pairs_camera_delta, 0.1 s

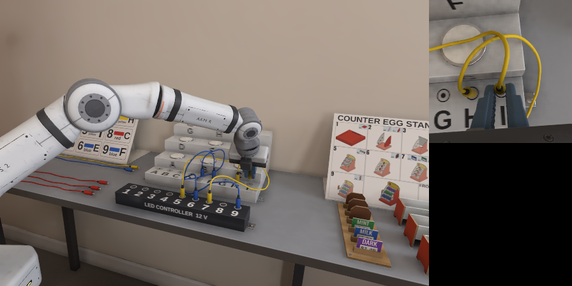R 115 100 889, 14 67 73, 95 12 -30, 12. Base. Camera 427, 3 -96 -29

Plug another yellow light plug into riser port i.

position x=+0 y=+8 z=+2 grip=-12 | base forward=+0 left=+0 turn_left=+0.0
